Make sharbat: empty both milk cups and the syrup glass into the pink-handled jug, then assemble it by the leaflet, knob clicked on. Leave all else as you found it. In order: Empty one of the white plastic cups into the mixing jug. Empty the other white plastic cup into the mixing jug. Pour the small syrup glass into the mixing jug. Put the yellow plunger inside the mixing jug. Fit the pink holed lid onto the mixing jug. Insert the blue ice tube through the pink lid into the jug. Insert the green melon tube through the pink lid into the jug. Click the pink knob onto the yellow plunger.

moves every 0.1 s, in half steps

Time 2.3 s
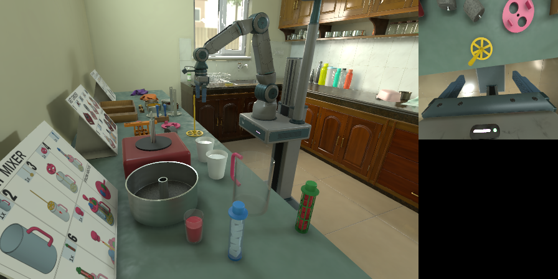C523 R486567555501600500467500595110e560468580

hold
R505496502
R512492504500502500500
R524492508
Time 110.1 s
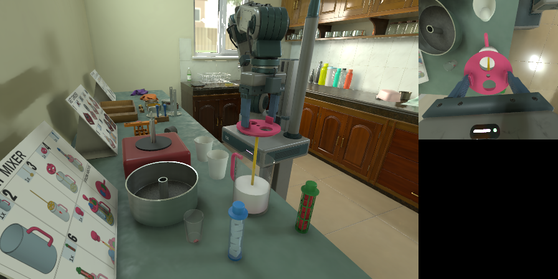C523 R532547391500600500585500552083e528481479

hold
hold
hold
hold
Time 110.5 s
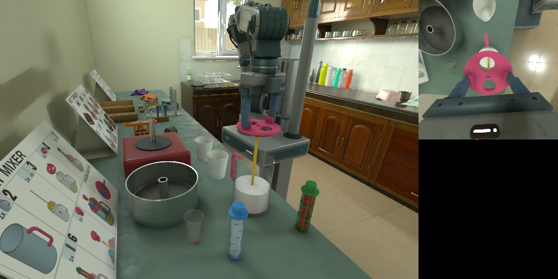C523 R532547391500600500585500552083e528481479

hold
hold
hold
hold
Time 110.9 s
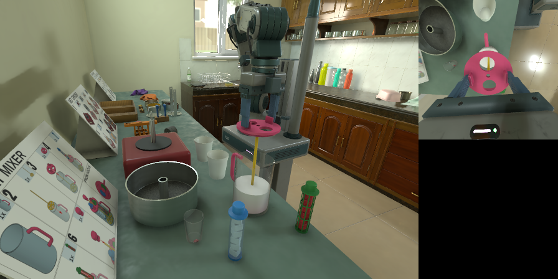C523 R532547391500600500585500552083e528481479

hold
hold
hold
hold
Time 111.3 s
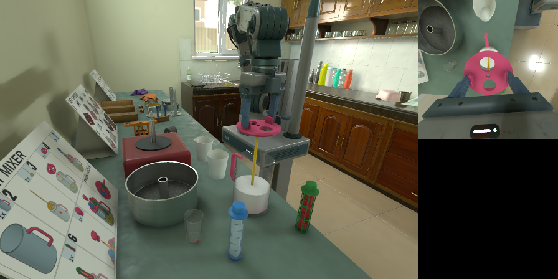C523 R532547391500600500585500552083e528481479

hold
hold
hold
hold
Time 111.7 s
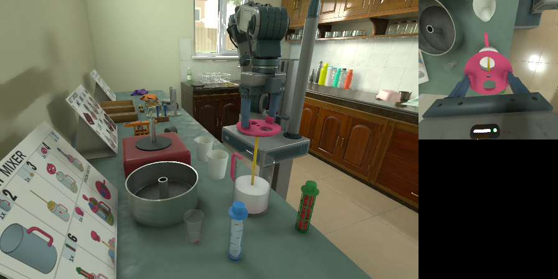C523 R532547391500600500585500552083e528481479

hold
hold
hold
hold
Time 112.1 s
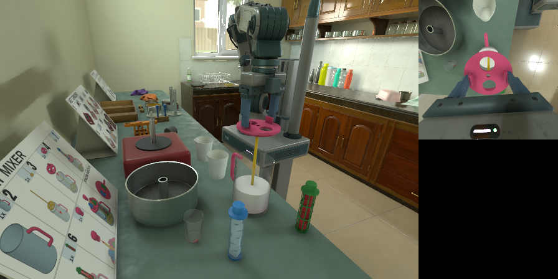C523 R532547391500600500585500552083e528481479

hold
hold
hold
hold
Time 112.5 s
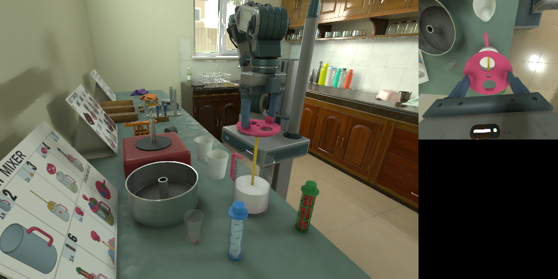C523 R532547391500600500585500552083e528481479

hold
hold
hold
hold
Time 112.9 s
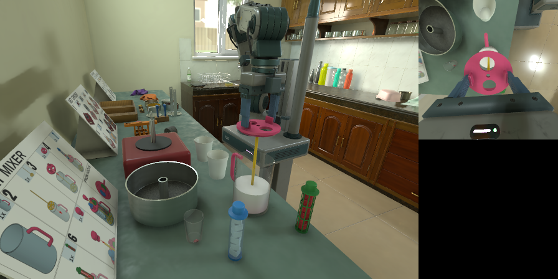C523 R532547391500600500585500552083e528481479

hold
hold
hold
hold
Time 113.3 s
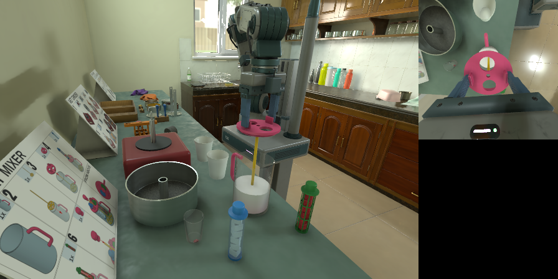C523 R532547391500600500585500552083e528481479

hold
hold
hold
hold
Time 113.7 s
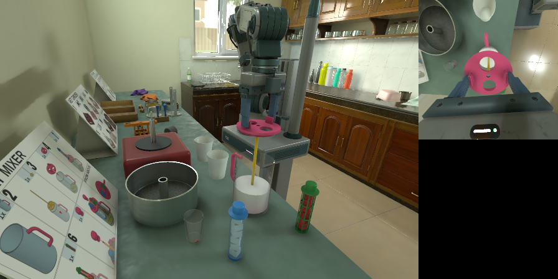C523 R532547391500600500585500552083e528481479

hold
hold
hold
hold
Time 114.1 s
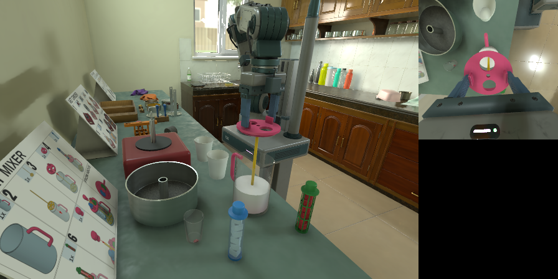C523 R532547391500600500585500552083e528481479

hold
hold
hold
hold
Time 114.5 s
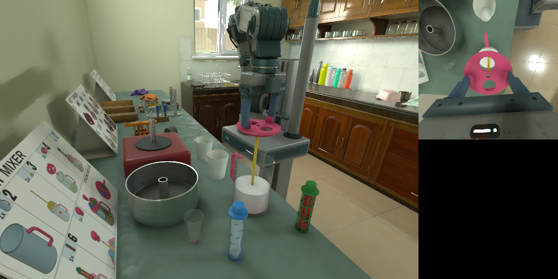C523 R532547391500600500585500552083e528481479

hold
hold
hold
hold
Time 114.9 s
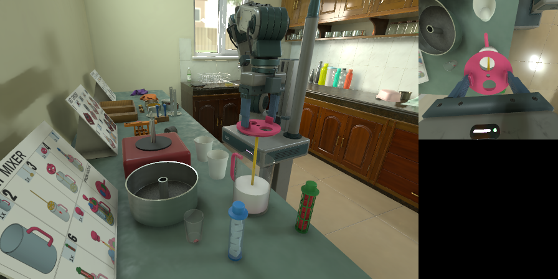C523 R532547391500600500585500552083e528481479

hold
hold
R500504500
R500508500
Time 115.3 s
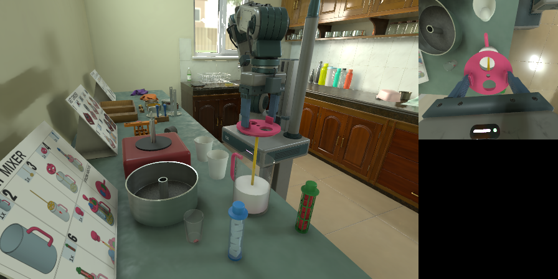C523 R532547391500600500585500552083e528481479

R499514503
R499516503
R501520502
R501524502500498500500
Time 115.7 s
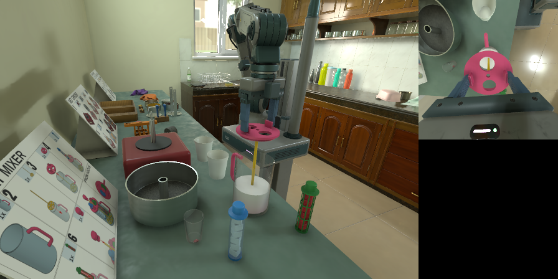C523 R532551391500600500585500552083e528481479

R501528502
R500534500
R500546500
R500556500e486512490
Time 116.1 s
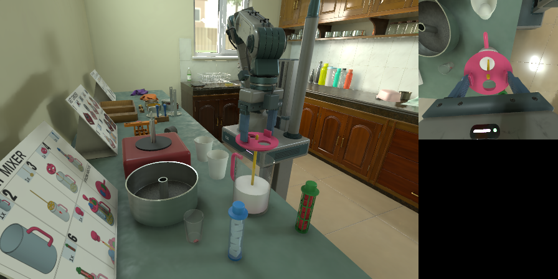C523 R532559391500600501585500553083e527482478

R500556500
R500548500
R502534499
R501524502
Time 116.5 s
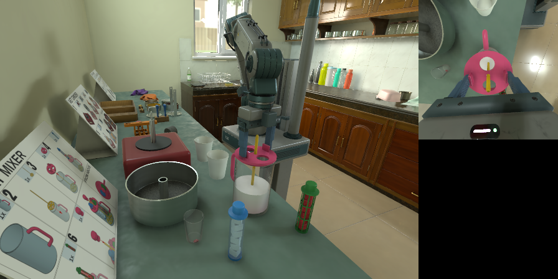C523 R532569391500600501585500553083e525484475

R500516500
R500510500
hold
hold
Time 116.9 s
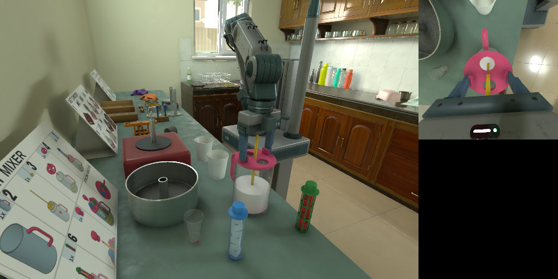C523 R532571391500600500585500553083e525485475

hold
hold
hold
hold
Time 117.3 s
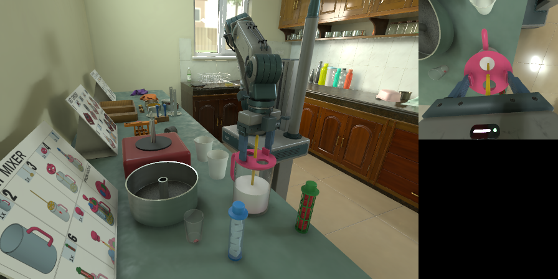C523 R532571391500600500585500553083e525485475

hold
hold
hold
hold
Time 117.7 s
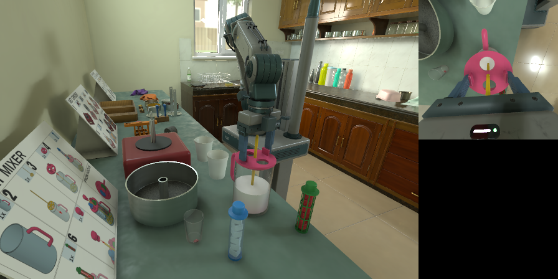C523 R532571391500600500585500553083e525485475

hold
hold
hold
hold
